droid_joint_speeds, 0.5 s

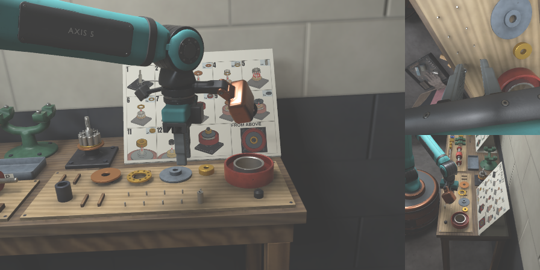R joints 11 6 99 1 75 48, 698 -117 95, 1 1 -100, 85 52 1, 27. Camera 195 -633 418, 69 63 -36, 66 -75 -5

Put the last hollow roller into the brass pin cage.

[0.09, 0.04, 0.08, 0.00, -0.13, -0.09, 0.76]
